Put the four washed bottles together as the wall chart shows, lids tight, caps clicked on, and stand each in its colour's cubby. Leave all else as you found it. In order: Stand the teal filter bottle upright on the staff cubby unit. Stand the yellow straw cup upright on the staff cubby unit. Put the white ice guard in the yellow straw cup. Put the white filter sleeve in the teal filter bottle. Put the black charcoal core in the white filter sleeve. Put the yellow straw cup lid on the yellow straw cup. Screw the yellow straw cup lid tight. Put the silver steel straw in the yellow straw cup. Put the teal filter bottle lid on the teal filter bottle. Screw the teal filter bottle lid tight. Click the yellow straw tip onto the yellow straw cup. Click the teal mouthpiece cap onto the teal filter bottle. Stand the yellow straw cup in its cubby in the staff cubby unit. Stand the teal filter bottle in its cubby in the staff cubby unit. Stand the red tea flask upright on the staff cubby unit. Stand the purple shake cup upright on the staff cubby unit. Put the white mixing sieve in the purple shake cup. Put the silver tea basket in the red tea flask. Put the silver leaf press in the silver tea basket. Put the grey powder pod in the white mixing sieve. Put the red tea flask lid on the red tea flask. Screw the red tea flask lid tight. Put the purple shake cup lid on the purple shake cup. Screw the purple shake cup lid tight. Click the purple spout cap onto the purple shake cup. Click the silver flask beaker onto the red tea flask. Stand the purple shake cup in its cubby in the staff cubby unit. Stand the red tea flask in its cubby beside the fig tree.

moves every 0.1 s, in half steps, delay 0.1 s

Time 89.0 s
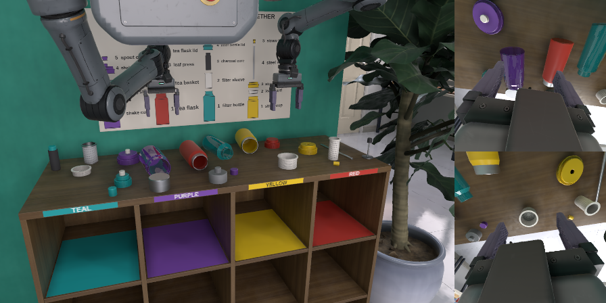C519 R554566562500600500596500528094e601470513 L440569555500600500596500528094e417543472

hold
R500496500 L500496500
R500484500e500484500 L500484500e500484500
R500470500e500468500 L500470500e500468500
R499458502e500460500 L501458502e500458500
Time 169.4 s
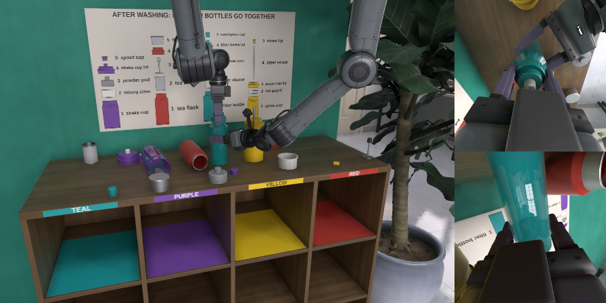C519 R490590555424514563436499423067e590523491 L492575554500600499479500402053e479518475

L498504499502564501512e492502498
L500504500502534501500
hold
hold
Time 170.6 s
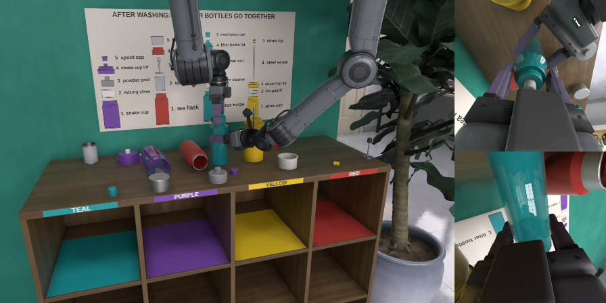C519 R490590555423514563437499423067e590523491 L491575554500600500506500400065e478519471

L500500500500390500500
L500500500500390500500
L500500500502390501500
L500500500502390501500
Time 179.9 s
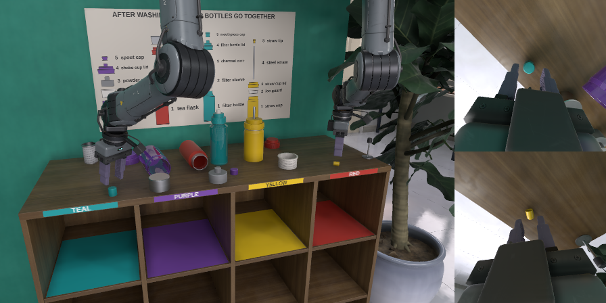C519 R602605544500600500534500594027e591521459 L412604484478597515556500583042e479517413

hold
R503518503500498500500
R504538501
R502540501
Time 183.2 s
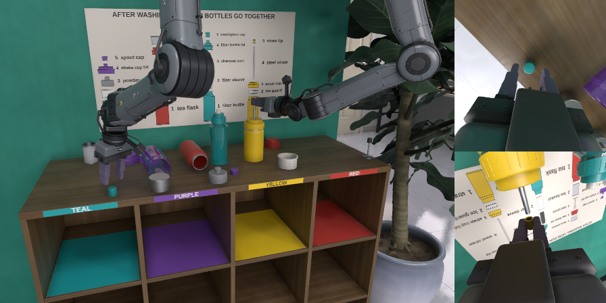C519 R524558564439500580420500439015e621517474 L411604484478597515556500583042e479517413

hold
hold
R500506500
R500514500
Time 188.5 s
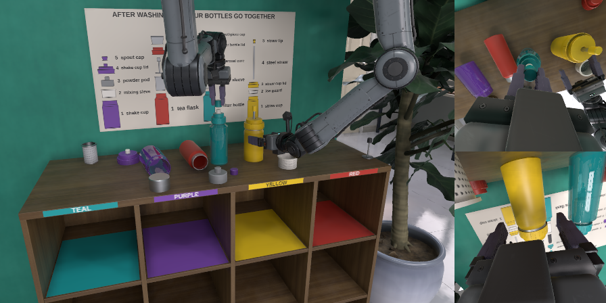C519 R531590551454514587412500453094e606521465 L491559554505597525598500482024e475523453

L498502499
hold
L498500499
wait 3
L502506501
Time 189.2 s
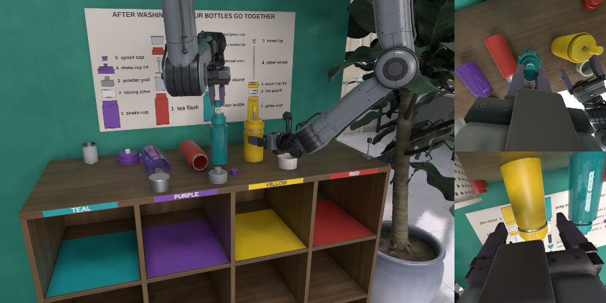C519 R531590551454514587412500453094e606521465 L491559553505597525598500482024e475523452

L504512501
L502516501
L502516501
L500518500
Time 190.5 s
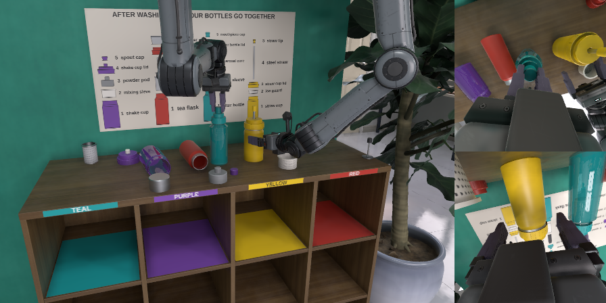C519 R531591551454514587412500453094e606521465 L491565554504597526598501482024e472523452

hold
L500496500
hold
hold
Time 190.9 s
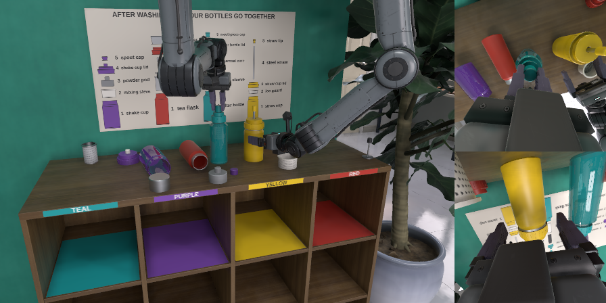C519 R531590551454514587412500453094e606521465 L491564554504597526598500482024e472523452

L500502500
L499504502
L499504502
L500502500500500500512
L500502500
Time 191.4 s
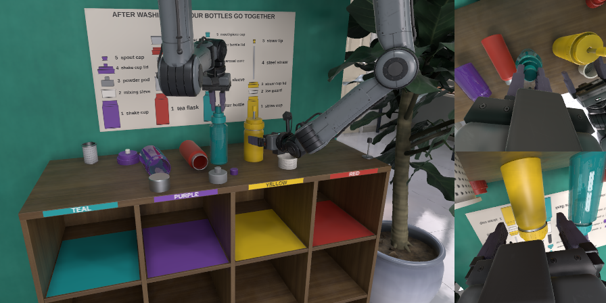C519 R531590551454514587412500453094e606521465 L491565554504597526598500482024e472523452

hold
hold
hold
hold
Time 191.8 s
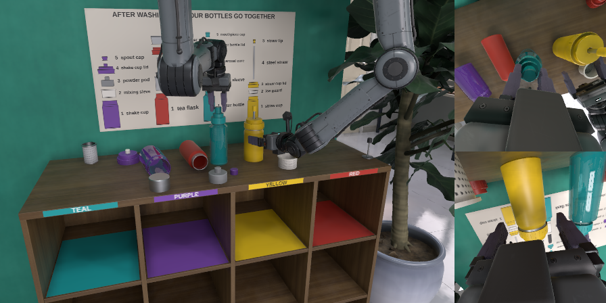C519 R531590551454514587412500453094e606521465 L491565554504597526598500482036e472523452

L501496498
L501478498
L499462496504506501500
L494460484518532503500
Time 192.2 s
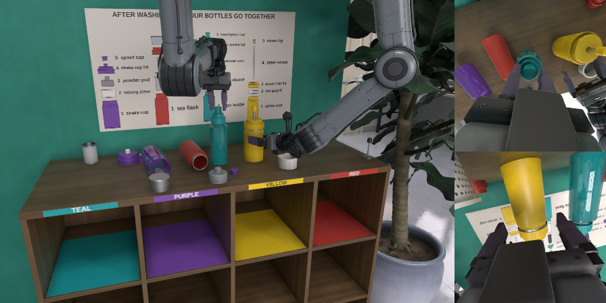C519 R531590551454514587412500453094e606521465 L492561554505596526598500481036e473523452

L488466468532556505500
L487478465541566509500e498500416
L486488475544566514500e453496424
L485494486547562519500e397488432
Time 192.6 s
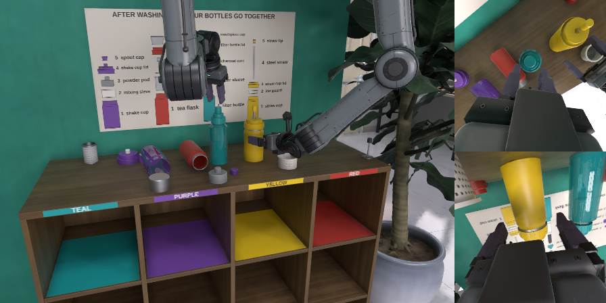C519 R531591551453514587412500453094e606521465 L489555548514588546582516445036e471523435

L490500491548558522540e370476437
L493506494547552524540e385468445
L496510499549548526540e416466452
L500518500551544533540
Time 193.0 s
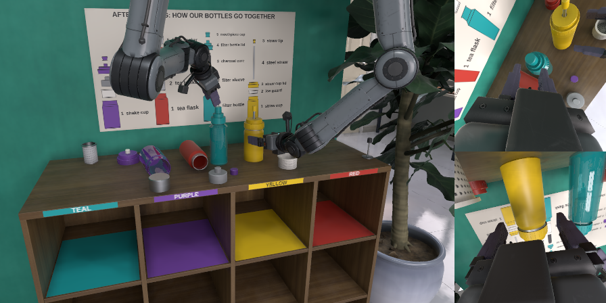C519 R531590551453514587412500453094e606521465 L487555546524571566547551428036e447517423

L502522501553540540540
L507528498556534547540
L512532493558530552530
L518538486556524561500
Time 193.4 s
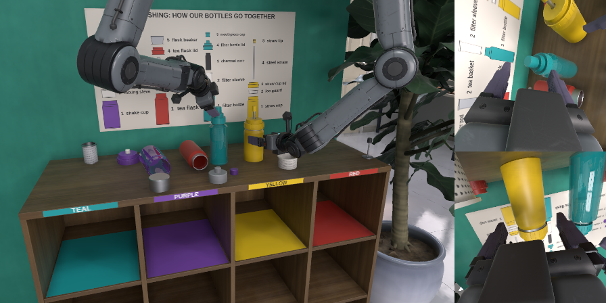C519 R531590551454514587412500453094e606521466 L489561545527545585499588453092e442514417

L519542483553516569500
L524546480547510576500
L523548477542506580500
L518548480533502584500
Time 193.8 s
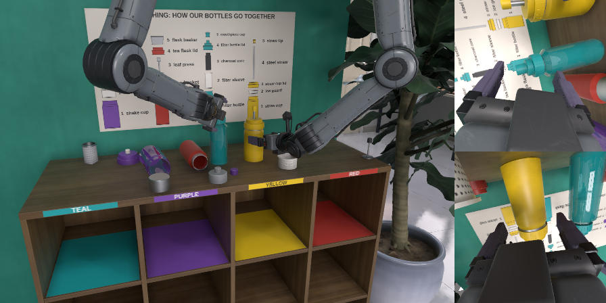C519 R531590551454514587412500453094e606521465 L493570541518527595452586485094e450516417

L511550484525496588500
L504552493518494590500
L495554503510492590500
L487548511505492580500
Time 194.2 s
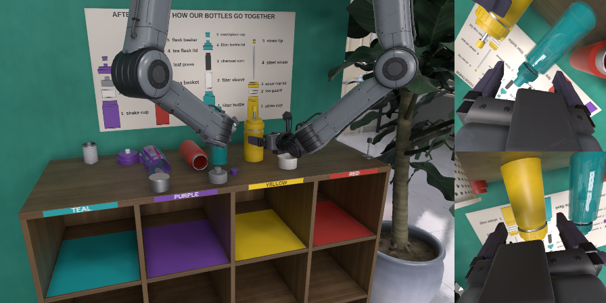C519 R531591551454514587412500453094e606521465 L495581539501516599408538495094e462521425

L486538515501494563500
L489522509499496535500
L497508503
hold
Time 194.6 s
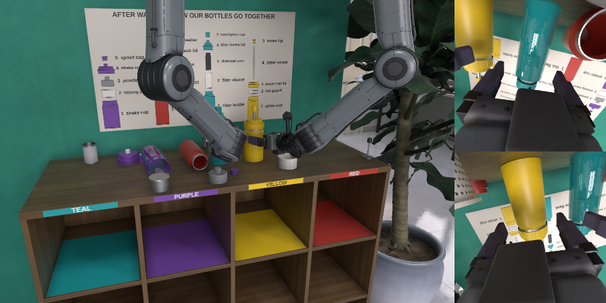C519 R531590552454514587412500453094e606521465 L493588541491514599400500491094e467522431

hold
R489504526 L496506528500500500500
R477508552 L491510554
R470504562502500501500 L491506564
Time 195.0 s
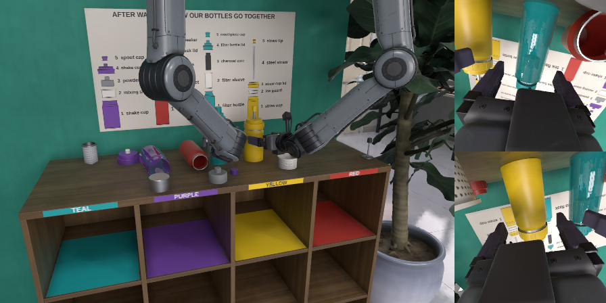C519 R529591555453514587412500453094e602522469 L492589545491514599400500491094e469523436

R474506549 L496508553
R483506531 L497508534
R490502520 L497502524
R495502509 L499502510
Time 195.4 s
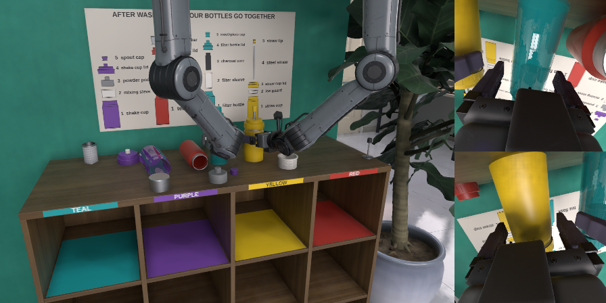C519 R524592565453514587412500453094e597523475 L491590555491514599400500491094e471524443

hold
hold
R500500500500500500460 L500500500500500500460
R500500500500500500460 L500500500500500500460
R500500500500500500460 L500500500500500500460
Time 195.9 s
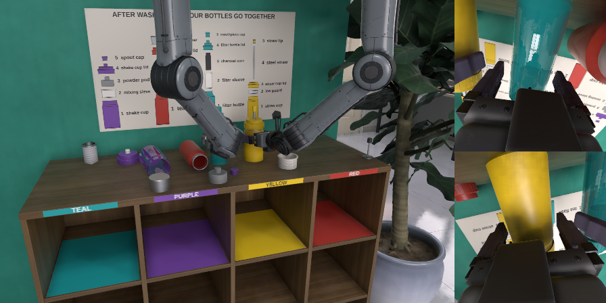C519 R524592565453514587412500453094e596523476 L491590556491514599400500491094e471524444

hold
R500500500500500500460 L500500500500500500460
R500500500500500500460 L500500500500500500460
R500500500500500500490 L500500500500500500490
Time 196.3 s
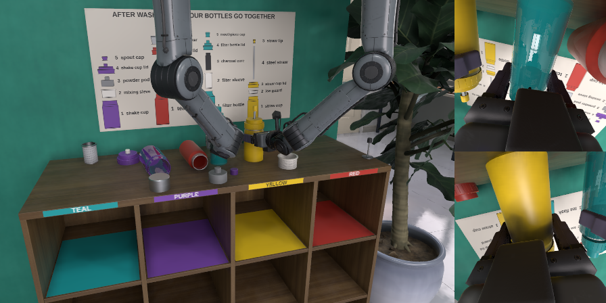C519 R524592565453514587412500453075e596523476 L491590556491514599400500491066e471524444

R500500500500500500490 L500500500500500500490
R500498500500500500490 L500496500500500500490
R500490500 L500484500
R501476496500502500500 L501468496
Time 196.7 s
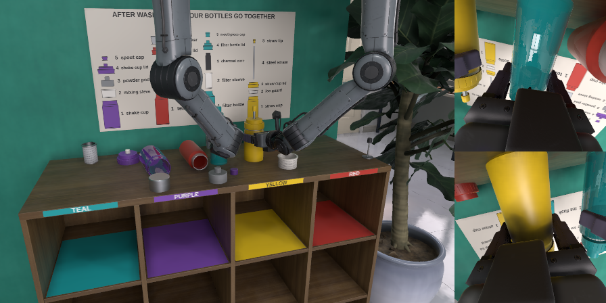C519 R524592565453514587412500453075e597523475 L491589556491514599400500491066e470524443

R503460480498504501500 L501446475502498499500e471498448
R506450456495508503500 L499430452507498498500e466492428
R514456427493512504500 L495430430507496498500
R518470414495512503500 L482438422507494498500
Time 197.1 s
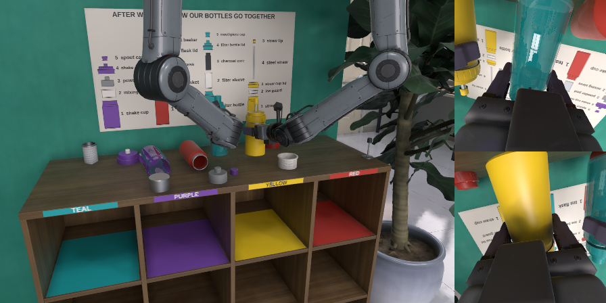C519 R526583556459517589409497458075e605521465 L490575546489512599401501489066e462522429

R527490410502508501500 L467456416507494498500
R533504412506506500500 L451476414504494499500
R531516426507502498500 L441498415500494500500
R526522445507500498500 L435512420498494501500
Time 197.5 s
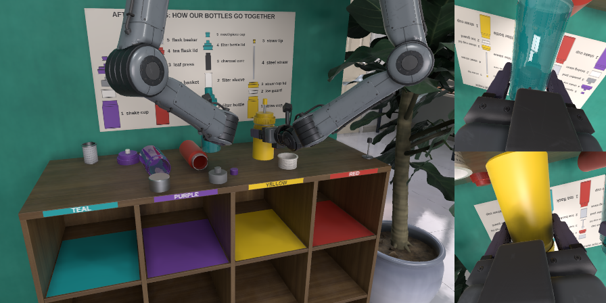C519 R533583537463516591407498462075e608517453 L481570527485511598401503485066e453516413

R516514471 L441516430495494503500
R505506491502500499500 L450514440493494504500
L472508467
L490502491
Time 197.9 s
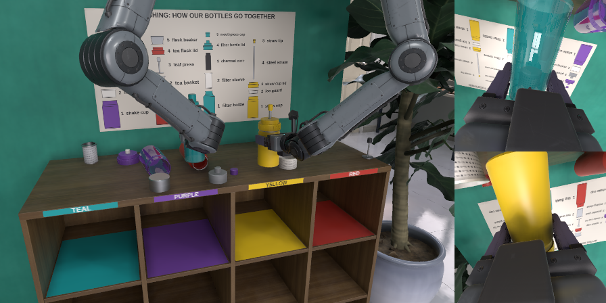C519 R535585533463514592407500462075e607517452 L470573514482514597402500482066e448511405

hold
hold
B499501500
B493504500
B483511500
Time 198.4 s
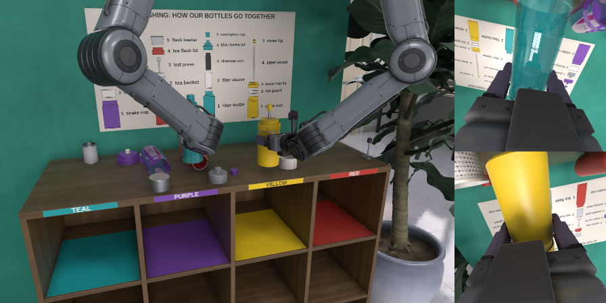C519 R535585533463514592407500462075e607517451 L470573514481514597402500481066e448511404

B472519500
R498500493 B463526499
B456531499
B452533499
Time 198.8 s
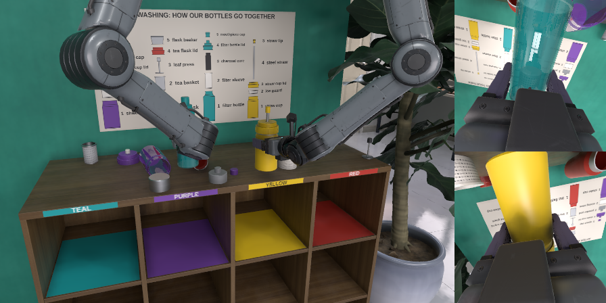C519 R530585517463514592407500462075e601517433 L465573499482514597402500481066e442511386

B451533500
B454531500
B459527499
B468522499
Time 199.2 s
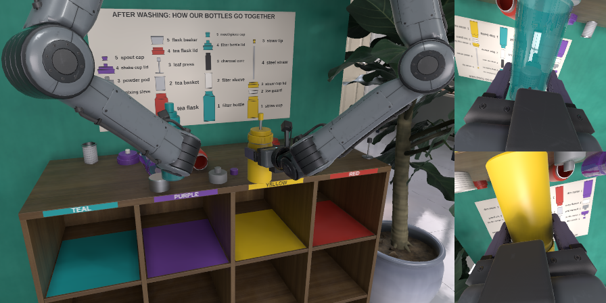C519 R522585492463514592407500462075e594517409 L458573474482514597402500482066e434511363

B478515500
B490507500
hold
hold
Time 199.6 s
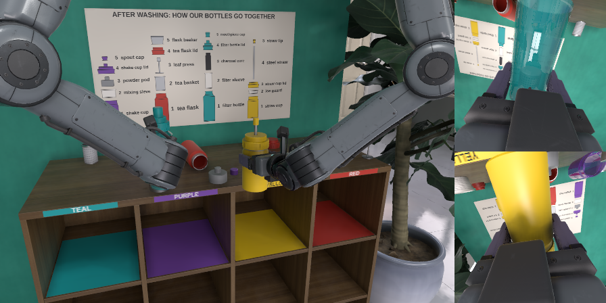C519 R519585483463514592407500463075e591517402 L455573464482514597402500482066e432511356

hold
hold
hold
hold
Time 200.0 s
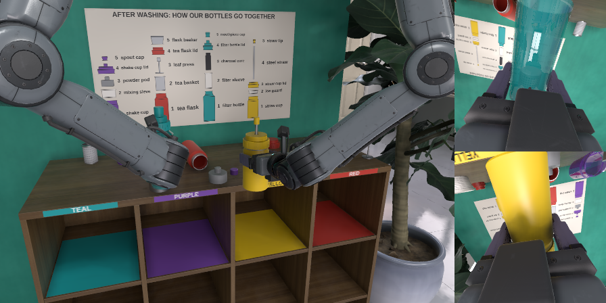C519 R519585484463514592407500463075e592517402 L455573465482514597402500482066e432511356

R500500500 L500500500
R500506500e500506500 L500506500e500506500
R500514500e502516501 L500514500e500516500
R499522502e502524501 L500522500e500524500
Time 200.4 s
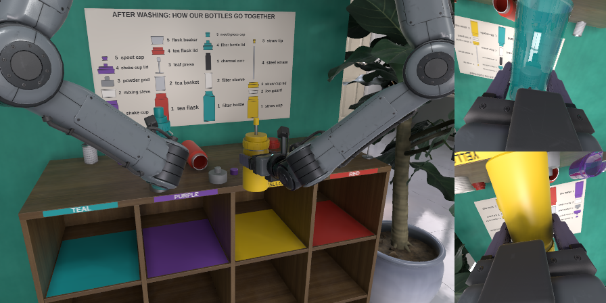C519 R519586484463514592407500463075e592519402 L455574465482514597402500482066e432512356

R500530500e502532499 L500530500e498532499
R500538500e500540500 L500540500e500540500
R500546500e496542501 L500548500e504544501
R499550502e491542502 L499550502e505544504
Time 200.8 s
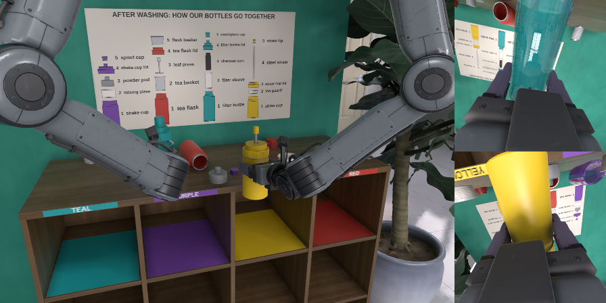C519 R519594484463514592407500463075e591527402 L455582465482514597402500482066e433521357

R500544500e496540501 L499544502e501542502
R500538500e502540501 L500538500e500540500
R500538500e502540499 L500538500e499540498
R500540500e501542498 L500540500e498540499
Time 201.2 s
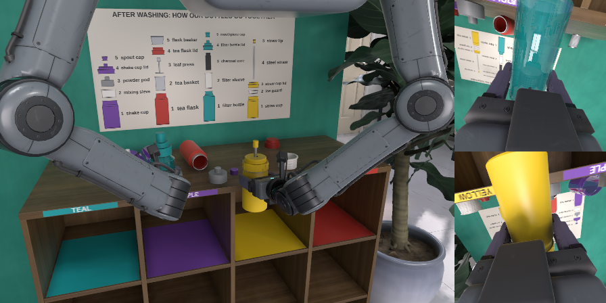C519 R519604484463514592407500463075e590536402 L455592465482514597402500482066e433530357

R500540500e500540500 L500540500e500540500
R500538500e502540501 L500538500e500538500
R500540500e500540500 L500540500e500540500
R500538500e502540501 L499540502e498540499
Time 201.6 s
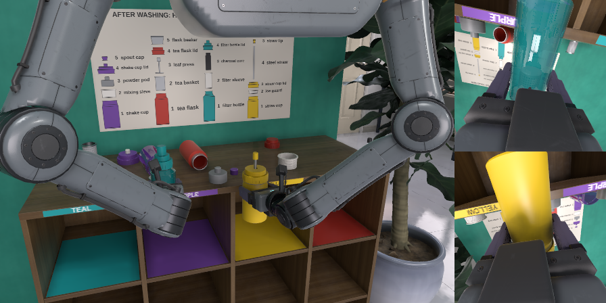C519 R519613484463514592407500463075e590545402 L455601465482514597402500482066e433539357

R500540500e500540500 L499540502e500540500
R500538500e500540500 L500538500e500540500
R500540500e500540500 L500540500e500540500
R500538500e502540499 L500538500e498540499
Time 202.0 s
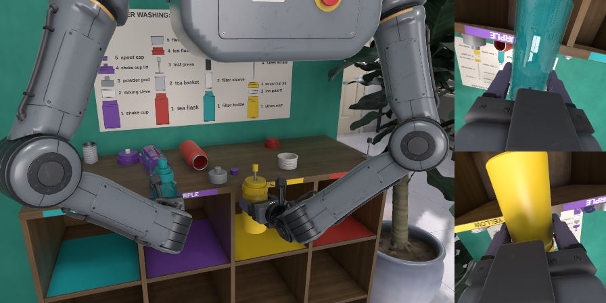C519 R519622484463514592407500463075e590554403 L455610465482514597402500482066e433548357

R499538502e502540499 L500538500e498540499
R500538500e500540500 L500538500e501540498
R500540500e500540500 L500540500e501540498
R500540500e500540500 L500540500e500540500
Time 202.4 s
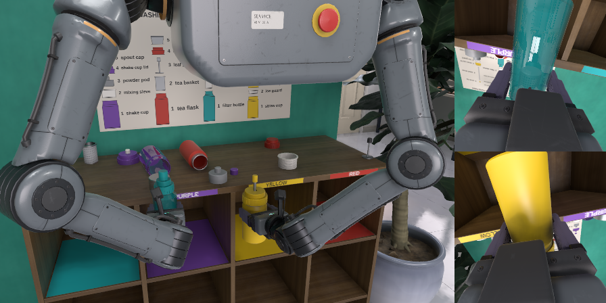C519 R519631484463514592407500463075e590563402 L455619465482514597402500482066e433557357

R500540500e500540500 L500540500e500540500
R500538500e500540500 L499540502e500540500
R500538500e502540501 L499538502e498540499
R500540500e500540500 L500538500e498540499
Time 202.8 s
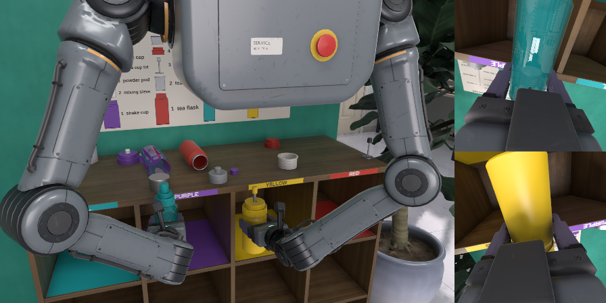C519 R519640484463514592407500463075e591572402 L455628465482514597402500482066e433566357

R499536502e502540499 L500538500e498540499
R499530502e507538498 L500530500e495538496
R500522500e509530498 L500520500e493528496
R501512498e504516499 L500512500e499516498
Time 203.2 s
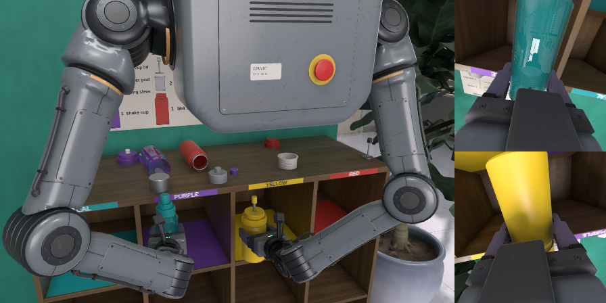C519 R519648484463514592407500463075e592581402 L455636465482514597402500482066e432574356

hold
R499500502
hold
hold
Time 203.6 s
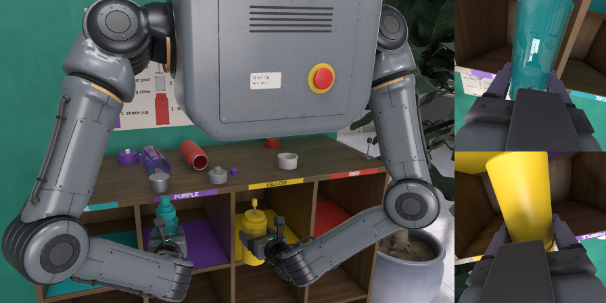C519 R519649484463514592407500463075e592581402 L455637465482514597402500482066e432575356

hold
R533518524500502500500 L460518495500494500500
R568538548500504500500 L418536490500490500500
R585546561500506500500 L399544489500488500500
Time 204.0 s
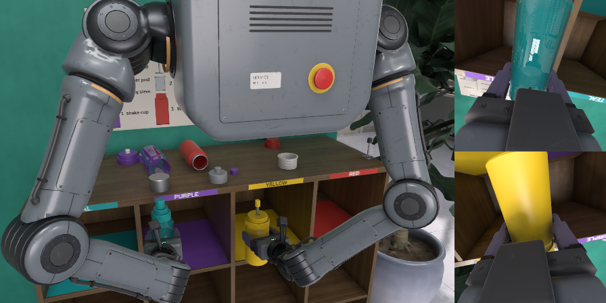C519 R527653489464514592407500464075e593582405 L446641464478514597402500478066e431575357

R584546565500506500500 L391548488500486500500
R558540576500504500500 L388550485500486500500
R527528590500504500500 L387548487500484500500
R491516606 L387548489499484502500
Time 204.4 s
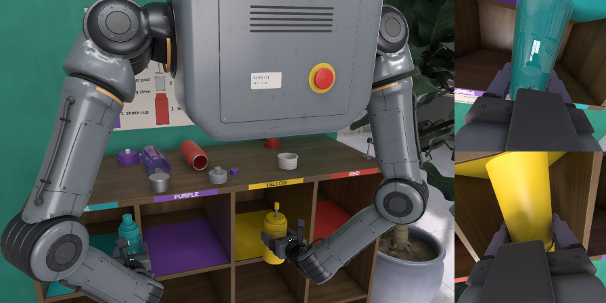C519 R539662506467514594406500467075e591585416 L422651461468514594405501468066e431576360

R473508613 L392546493499486502500
R467506609 L411536521500490500500
R471508598 L432526558498492499500
R483512570 L450516590
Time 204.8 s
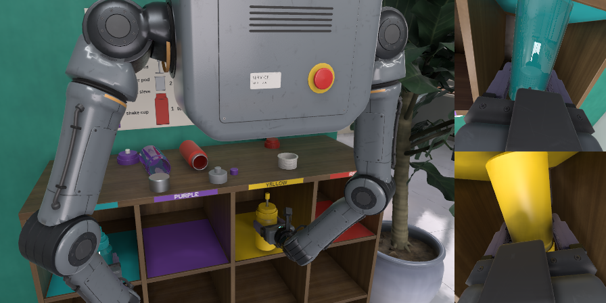C519 R533664529468514594405500468075e580587433 L402660465461514591408500460066e432581371

R491516541 L464508608500498500500
R497518512 L470506606
R498512501 L474510594
L481514567
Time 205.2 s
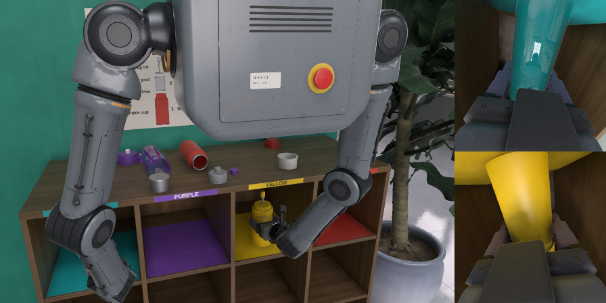C519 R531667535468514594405500468075e572587439 L394662488460513591408500460066e432584391

L490518537
L495516511
L499510502
L501506498
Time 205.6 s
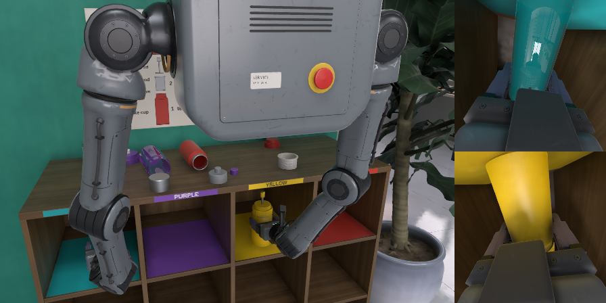C519 R531667535468514594405500468075e572587439 L393665493460514591409500460066e435585400

hold
hold
R501506496500500500519 L501506498498500499528
hold
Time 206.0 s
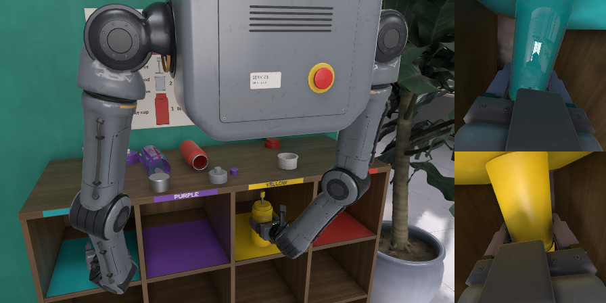C519 R531667535468513594405500468075e572587440 L393665493460514591409500459066e435585400

L501506496
hold
hold
hold
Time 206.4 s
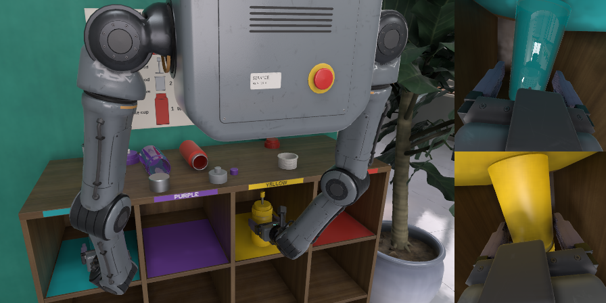C519 R531668534468514594405500468094e571587440 L393665493460514590409500460094e435585400

hold
hold
R503500490 L505500491
R507498475 L509500474
R516500450 L516500450
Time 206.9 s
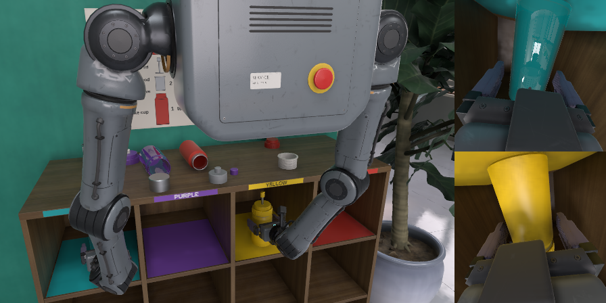C519 R532667533468513594405500468094e573587437 L393665492460514591409500460094e435585397

R524500428 L524498428
R527498416 L529496417
R526496416 L529498417
R524496420499500502500e537492435 L530496423502500499500
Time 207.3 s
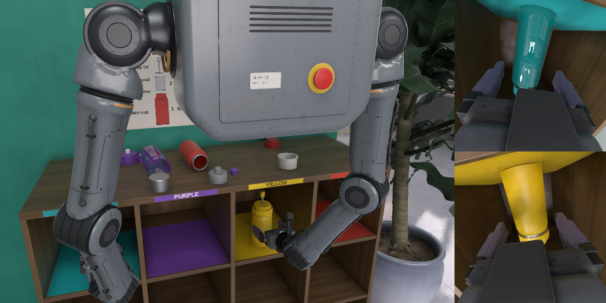C519 R537667517468514594405500468094e583587424 L399665476460515590409500460094e434584381

R525494426496500507500e537488435 L528494429502500494500
R522492436483504522500 L530492446502496478500
R517486455465508542500 L530488473503490453500
R511480474452514559500 L534482497502484432500
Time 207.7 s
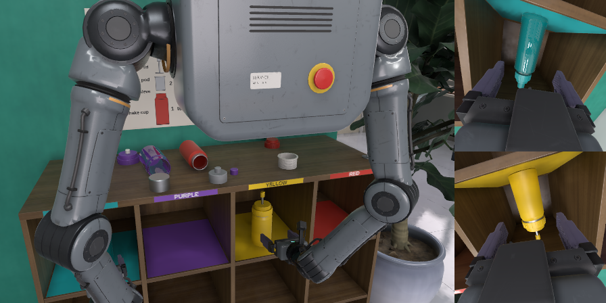C519 R542665502468520593406485471094e594583411 L406663462460519590410512457094e433580367

R509476484446520566500 L539478502502480419500
R506476487442524567500 L542476499501474413500e489466437
R505474491442528565500 L542474497499468413500
R504470499442536565500 L546474500499462415500
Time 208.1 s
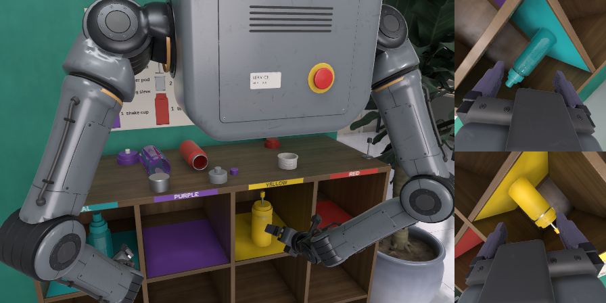C519 R544660498467542585424435503094e606576401 L414658462463542583444561444094e430572353

R501470504443542563500 L543474502498456418500
R499470504442546559500 L542474499495450420500
R501472502443550555500 L544474498494446424500
R503472505444556551500 L545474496493442428500
